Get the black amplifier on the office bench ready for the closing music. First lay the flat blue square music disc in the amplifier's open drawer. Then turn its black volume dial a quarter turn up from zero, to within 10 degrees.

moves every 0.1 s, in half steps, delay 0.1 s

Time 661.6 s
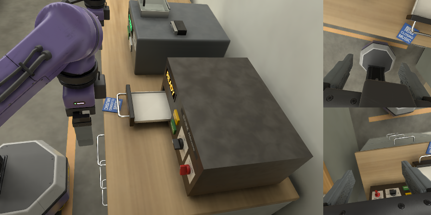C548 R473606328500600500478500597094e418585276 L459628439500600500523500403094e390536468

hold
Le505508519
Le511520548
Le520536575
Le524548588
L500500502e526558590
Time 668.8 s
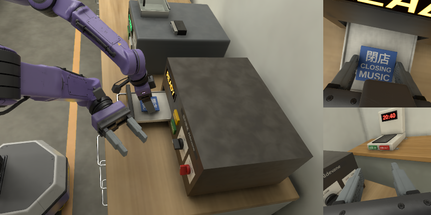C548 R502632332568510428427501432056e442566318 L513670406537593507518500402073e422596440

R503506505492494503497 L500504500
R511512508479488507500 L500510500
R520522515464478513493 L500514500
R529530522449470517487 L500514500
R536538529436462521500
R542544534428456524500 L500504500500500500514
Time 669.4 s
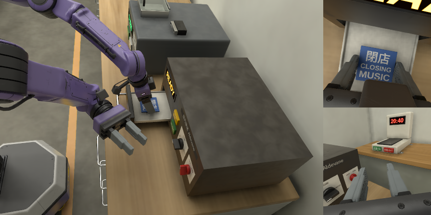C548 R505636334576502435436482425040e445568325 L514672406537593507518500402073e422597439

R543548538424452526500
R544552543423450528500 L500498500
R546552543424448526500 L498484500
R546554545422448525500 L498466500
R546552543420448523500 L494438501
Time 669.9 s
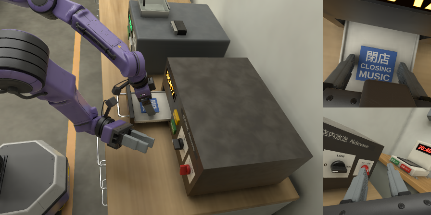C548 R513644341592491462464439429040e447572334 L514672406537593507518500402087e422597439

R547552541420450521500 L485418504500500500504
R547548537421452519500 L468402512e496396554
R546544533421456515500 L449398521
R542534528428462510500 L432410527
R535526521438468507500 L423426530
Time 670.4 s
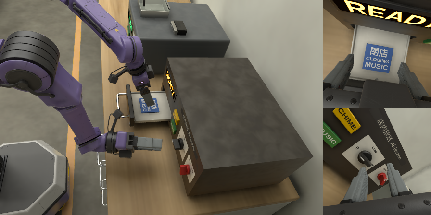C548 R523654349600494499494406466040e449576340 L510657407537593507518500402091e422581447

R528516516451476503500 L425446530
R521512509463482503500 L434460527
R513508506 L449474521
L461482517500500502500
hold
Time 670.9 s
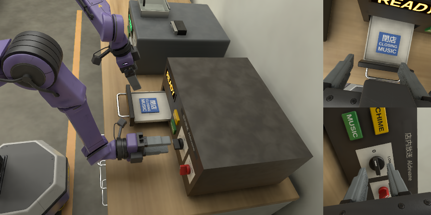C548 R529658352598499518500400499040e449578343 L496645412538592507518500402091e416562457

hold
L496498501
hold
hold
R512498502500500500497
R526498504500500500495
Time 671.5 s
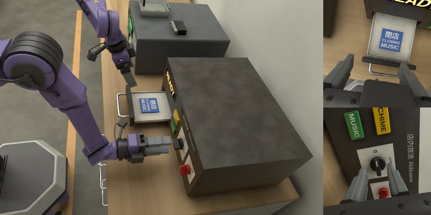C548 R529658352598500518500400500040e449578343 L494644413537593507518500402091e414559459

R536498505
R536500505
R530498504
R522498503
hold
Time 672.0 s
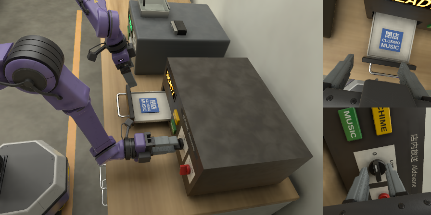C548 R535658353598500518500400500035e449580342 L494644413537593507518500402091e414560459

R506500501
hold
R502500500500500500465
hold
hold
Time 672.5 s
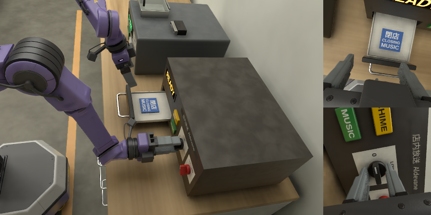C548 R537658353598500518500400500021e450581342 L494644413537593507518500402091e414560459

hold
R500500500502500500500
R500500500514500502500
R500500500531500506500
R500500500557500510500
R500500500579500515500e502504454
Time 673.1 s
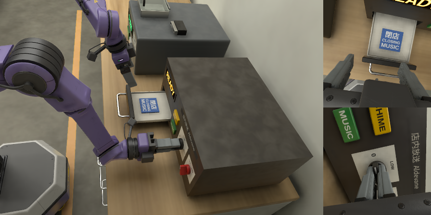C548 R537658353598500518501400494010e450581341 L494644413537593507518500402091e414560459

R500500500598500518500
R500500500608500521500
R500500500616500522500
R500500500616500522500
R500500500614500522500
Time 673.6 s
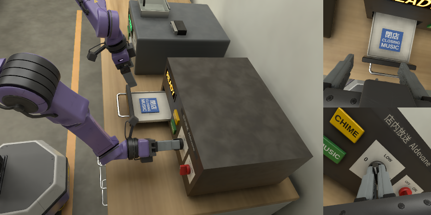C548 R537658353598500518512424436010e450582329 L494644413537593507518500402091e414560459

R500498500608500519500
R500498500596500518500
R500498500581500515500
R500498500555500510500
hold
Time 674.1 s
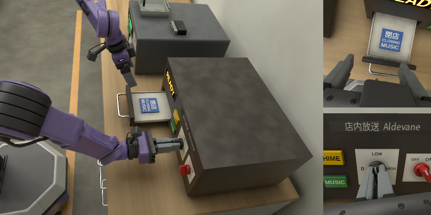C548 R537658354598500518518487403010e448586317 L494644413537593507518500402091e414560459

hold
hold
hold
hold
hold
R500498500500500500524
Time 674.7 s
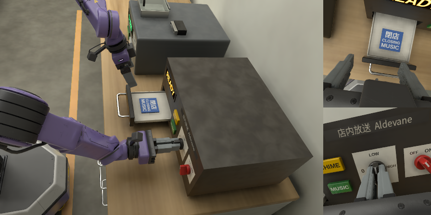C548 R537658354598500518518500402010e448587315 L494644413537593507518500402091e414560459

hold
hold
hold
R496502499500500500507
R484500498
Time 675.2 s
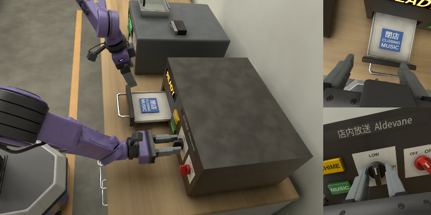C548 R537658353598500518518500402041e448587315 L494644413537593507518500402091e414560459

R469500494500500500532e497486495
R447500490
R429500488500500500524
R419498487
R421498485
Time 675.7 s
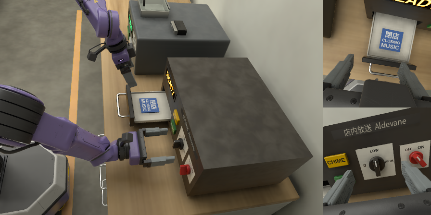C548 R528658352598501518518500402093e447584314 L494644413537593507518500402091e414560459

R435498487
R451500491
R470500496
hold
hold
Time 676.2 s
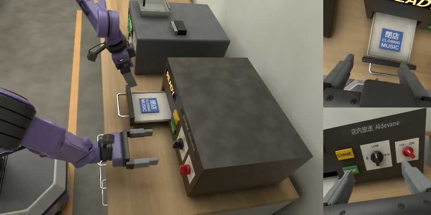C548 R517658350598501518518500402093e445581309 L494644413537593507518500402091e414560459

hold
hold
hold
hold
hold
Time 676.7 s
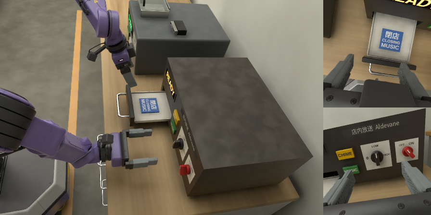C548 R517658350598500518518500402093e445581309 L494644413537593507518500402091e414560459

hold
hold
hold
hold
hold
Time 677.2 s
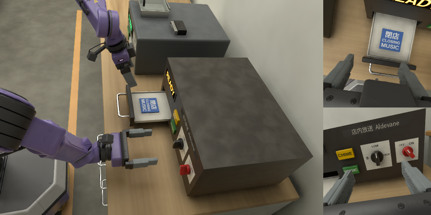C548 R517658350598500518518500402093e445581309 L494644413537593507518500402091e414560459

done
